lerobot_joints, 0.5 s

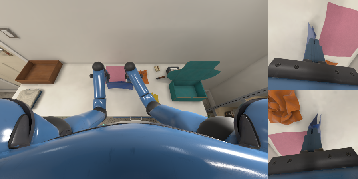R joints -30 25 86 -3 -105 -61, 534 31 146, 11 0 -99, -99 1 -11, 2. L joints 4 15 101 0 -109 -94, 535 246 146, 11 0 -99, 99 -1 11, 2. Torso joints 761. Base. Head 0 63. Camera 94 0 846, 46 0 -89, 0 -100 0
{"right_j1.pos": -29.8, "right_j2.pos": 24.6, "right_j3.pos": 86.1, "right_j4.pos": -3.0, "right_j5.pos": -105.2, "right_j6.pos": -60.6, "right_grip.pos": 2, "left_j1.pos": 4.0, "left_j2.pos": 15.0, "left_j3.pos": 100.7, "left_j4.pos": 0.4, "left_j5.pos": -109.4, "left_j6.pos": -94.4, "left_grip.pos": 2, "t1.pos": 760.7, "forward.pos": 0.0, "left.pos": 0.0, "turn_left.pos": 0.0, "pan.pos": 0.0, "tilt.pos": 62.9}

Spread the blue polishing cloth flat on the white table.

{"right_j1.pos": -30.9, "right_j2.pos": 21.0, "right_j3.pos": 87.1, "right_j4.pos": -4.2, "right_j5.pos": -100.8, "right_j6.pos": -59.6, "right_grip.pos": 0, "left_j1.pos": 4.3, "left_j2.pos": 10.7, "left_j3.pos": 101.9, "left_j4.pos": 0.6, "left_j5.pos": -103.8, "left_j6.pos": -94.7, "left_grip.pos": 0, "t1.pos": 760.6, "forward.pos": 0.0, "left.pos": -0.1, "turn_left.pos": 0.0, "pan.pos": 0.0, "tilt.pos": 62.9}
